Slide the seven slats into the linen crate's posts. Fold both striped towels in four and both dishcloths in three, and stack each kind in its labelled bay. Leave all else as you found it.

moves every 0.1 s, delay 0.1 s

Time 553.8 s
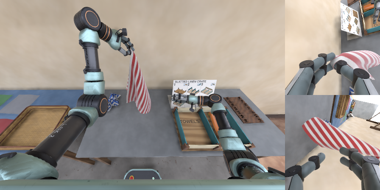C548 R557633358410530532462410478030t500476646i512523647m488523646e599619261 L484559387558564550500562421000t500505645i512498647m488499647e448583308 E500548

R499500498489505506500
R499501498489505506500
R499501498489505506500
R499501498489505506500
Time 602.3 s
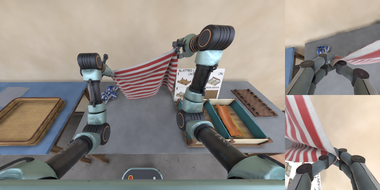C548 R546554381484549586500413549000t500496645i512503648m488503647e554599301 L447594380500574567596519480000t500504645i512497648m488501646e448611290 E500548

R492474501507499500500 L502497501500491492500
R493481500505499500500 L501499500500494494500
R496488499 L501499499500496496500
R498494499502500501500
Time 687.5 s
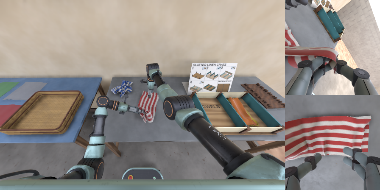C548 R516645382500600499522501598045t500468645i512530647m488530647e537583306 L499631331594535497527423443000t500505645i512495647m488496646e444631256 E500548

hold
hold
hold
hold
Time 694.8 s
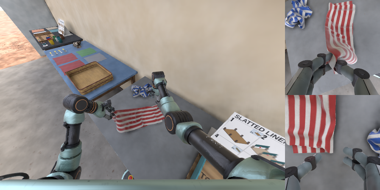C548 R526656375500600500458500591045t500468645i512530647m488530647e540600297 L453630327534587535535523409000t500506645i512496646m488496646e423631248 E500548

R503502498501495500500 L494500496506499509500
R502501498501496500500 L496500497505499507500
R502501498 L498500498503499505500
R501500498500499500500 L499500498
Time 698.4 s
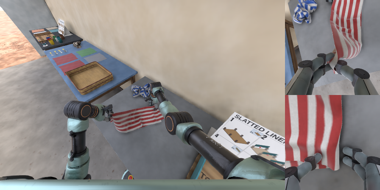C548 R524675372500600499464501593045t500468645i512530646m488530646e541600297 L450631326520587544532537413000t500506645i512496646m488496646e433633242 E500548

R500500499501500500500t500508500i500493500m500493500
Rt500507498i500494499m500494499
Rt500518493i500486495m500486495
R500500499t500528487i500478491m500478491
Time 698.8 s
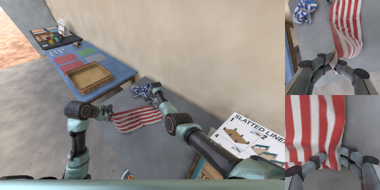C548 R524675372500600500464500593027t500477645i512522646m488522646e540601296 L450631326520587544532537413000t500506645i512496646m488496646e433633242 E500548

Rt500524488i500480492m500480492
Rt500511496i500489497m500489497
Rt500504500i500494500m500494500
Rt500499502i500498501m500498501
R501500499t500498503i500499501m500499501
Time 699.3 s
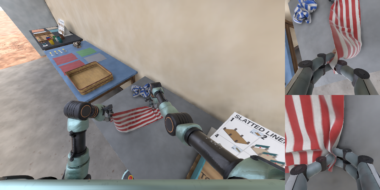C548 R523676372500600500464500593000t500494640i512508643m488509644e540601296 L450630326520587544532537413000t500506645i512496646m488496646e433633242 E500548

R501500499499500500500t500497503i500500501m500500501
Rt500497502i500501501
R500500499500500500500t500497502m500500501
Rt500497502m500501501
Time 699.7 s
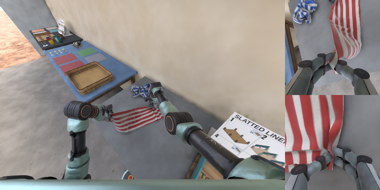C548 R524676372500600499464501593001t500491643i512509645m488510645e541600297 L450631326520587544532537413000t500506645i512496646m488496646e433633242 E500548

Rt500497502i500502502
hold
Rt500500501i500500501m500498499
Rt500509496i500492497m500491496
Rt500519490i500484493m500483493
Rt500524486i500480490m500480490
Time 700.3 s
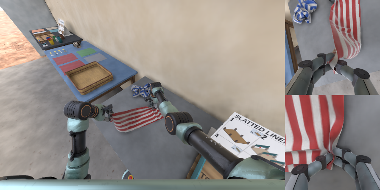C548 R523676372500600499464501593000t500492643i512507645m488508645e540600297 L450631326520587544532537413000t500506645i512496646m488496646e433633242 E500548

hold
Rm500481490
Rt500522486
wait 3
R500499499
R500498499t500516490i500487493m500486493
R500498499t500499499i500503499m500502499
R501498499t500481503i500518502m500517502
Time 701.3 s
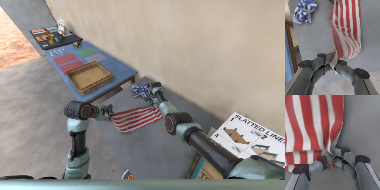C548 R523675372500600499464501593000t500494642i512507645m488507645e540601297 L450630326520587544532537413000t500506645i512496646m488496646e433633242 E500548

Rt500477503i500522502m500521502
Rt500479503i500519502m500519502
R500499499t500490501i500509501m500509501
R500498499i500503500m500503500
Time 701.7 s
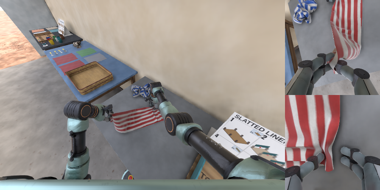C548 R524675372500600499464501593038t500472645i512527647m488527647e540601296 L450630326520587544532537413000t500506645i512496646m488496646e433633242 E500548

R500497499
R500497499
R500496499
R500495499
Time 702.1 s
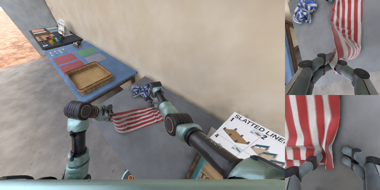C548 R524674372500600499464501593041t500470646i512528647m488528647e540601296 L450630326520587544532537413000t500506645i512496646m488496646e433633242 E500548

R500493499
R500491499
R500488499
R500488499
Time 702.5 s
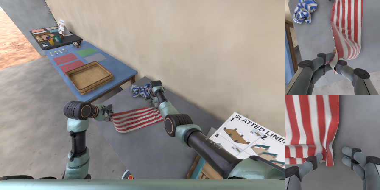C548 R524671372500600499464501593041t500470646i512528647m488528647e540602295 L450630326520587544532537413000t500506645i512496646m488496646e433633242 E500548

R500489499
R500492499
R500495500
hold
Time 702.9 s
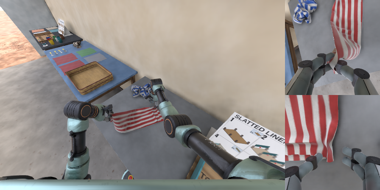C548 R523667372500600499464501593041t500470646i512528647m488528647e539603295 L450630326520587544532537413000t500506645i512496646m488496646e433633242 E500548

hold
hold
R503503494
R505507490499500500500
R504510491
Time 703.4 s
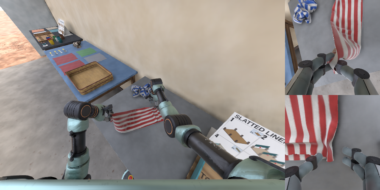C548 R524668372500600499464501593041t500470646i512528647m488528647e539603294 L450631326520587544532537413000t500506645i512496646m488496646e433633242 E500548

R502510496
R501512497
R500513498
R500508499
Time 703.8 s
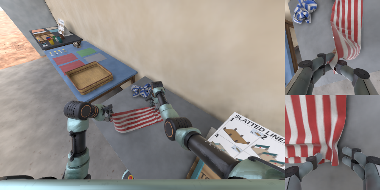C548 R525673369500600498464502593041t500470646i512528647m488528647e540605293 L450630326520587544532537413000t500506645i512496646m488496646e433633242 E500548

hold
hold
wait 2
Rt500505500i500495500m500495500
hold
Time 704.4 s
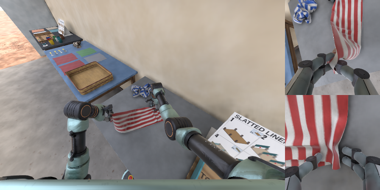C548 R525675369500600498464502593041t500470646i512528647m488528647e540605293 L450630326520587544532537413000t500506645i512496646m488496646e433633242 E500548

Rt500505500i500495500m500495500
Rt500505500i500495500m500495500
Rt500505500i500495500m500495500
Rt500505500i500495500m500495500
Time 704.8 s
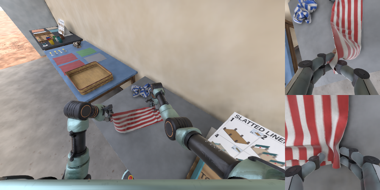C548 R525675369500600498464502593028t500477646i512522647m488522647e540605293 L450630326520587544532537413000t500506645i512496646m488496646e433633242 E500548

Rt500505500i500495500m500495500
Rt500505500i500495500m500495500
Rt500505500i500495500m500495500
Rt500505500i500495500m500494500
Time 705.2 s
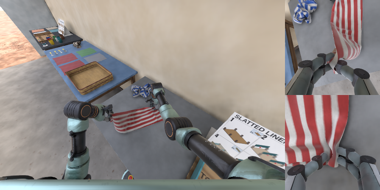C548 R525675369500600498464502593016t500483646i512516647m488516647e540605293 L450630326520587544532537413000t500506645i512496646m488496646e433633242 E500548

Rt500505500i500495500m500494500
Rt500506500i500495500m500494500
Rt500506500i500495500m500494500
Rt500506500i500495500m500494500
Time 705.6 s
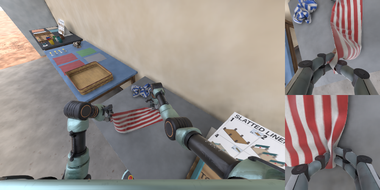C548 R525675369500600498464502593004t500489646i512511647m488510647e540605293 L450630326520587544532537413000t500506645i512496646m488496646e433633242 E500548

Rt500506500i500494500m500494500
Rt500507499i500494499m500493499
Rt500502499i500492499m500492499
Rt500507497i500494498m500493497
Rt500519490i500485493m500485492
Rt500530483i500478488m500477487
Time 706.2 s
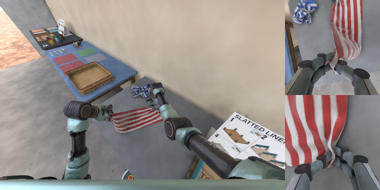C548 R525675369500600498464502593000t500490647i512508648m488506648e540605293 L450631326520587544532537413000t500506645i512496646m488496646e433633242 E500548

Rt500535478i500473485m500473484
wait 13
Rt500532480i500476486m500475486
R500499499t500516490i500489493m500489493
Rt500494497i500509498m500509498
R500498499t500482499i500518499m500519499
Rt500479500i500520500m500521500
Rt500486501i500513501m500514501
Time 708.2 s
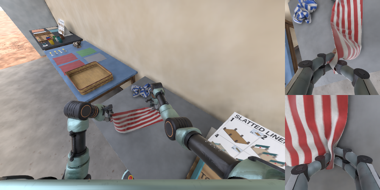C548 R525674369500600498464502593011t500486644i512514646m488513646e540605293 L450630326520587544532537413000t500506645i512496646m488496646e433633242 E500548

Rt500495500i500505500m500505500
R500498500
R500497500
R500497499
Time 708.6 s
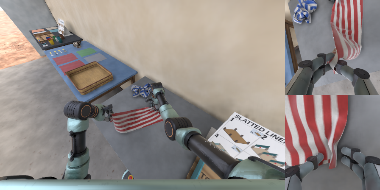C548 R525674369500600498464502593037t500472645i512527646m488526647e540605293 L450630326520587544532537413000t500506645i512496646m488496646e433633242 E500548

R500496499
R500494499
R500491499
R501491499
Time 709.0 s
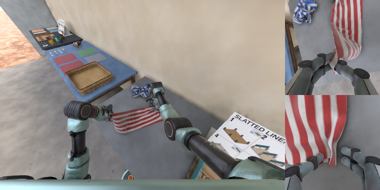C548 R525672369500600498464502593037t500472645i512527646m488526647e540605293 L450630326520587544532537413000t500506645i512496646m488496646e433633242 E500548

R501490499
R500490499
R500492499
R500494499
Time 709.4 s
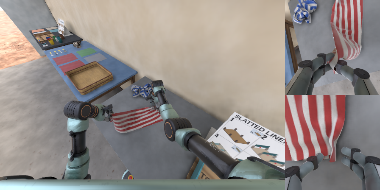C548 R525669369500600498464502593037t500472645i512527646m488526647e540606292 L450630326520587544532537413000t500506645i512496646m488496646e433633242 E500548

hold
hold
hold
R500498499 L500500499
Re499503501 L500503499e502504500
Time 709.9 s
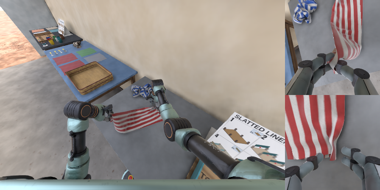C548 R525667369500600498464502593037t500472645i512527646m488526647e539606292 L450630326520587544532537413000t500506645i512496646m488496646e433633242 E500548

Re499507501 L500507499e502508500
Re498511501 L500511499e502513500
Re498514501 L500514499e500516500
Re498516501 L500516499e500518500
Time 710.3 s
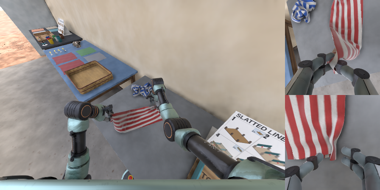C548 R525664369500600498464502593037t500472645i512527646m488526647e539605292 L450631326520587544532537413000t500506645i512496646m488496646e434632242 E500548

Re498517501 L500518499e500519500
Re498517502 L500519499e501521500
Re498517503 L500519499e501521500
Re498516503 L500518499e501520501
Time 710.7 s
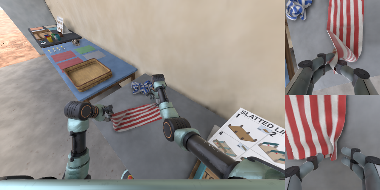C548 R525655369500600498464502593037t500472645i512527646m488526647e538604292 L450631326520587544532537413000t500506645i512496646m488496646e434632242 E500548

R500499500e498514503 L500516499e501518501
Re498511503 L500513499e501515501
R500500499e499508502 L500510500e501511500
Re499505501 L500506499e501507499
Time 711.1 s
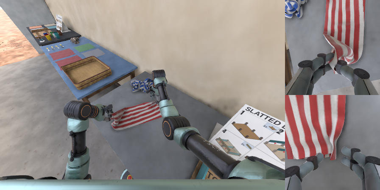C548 R525648369500600498464502593037t500472645i512527646m488526647e538603293 L450630326520587544532537413000t500506645i512496646m488496646e434633242 E500548

L500502499e501503499
Le501501499
hold
hold
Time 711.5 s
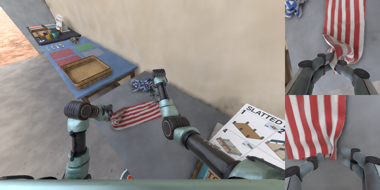C548 R525647369500600498464502593037t500472645i512527646m488526647e537604293 L450630326520587544532537413000t500506645i512496646m488496646e434633242 E500548

hold
L500500499
hold
hold
hold
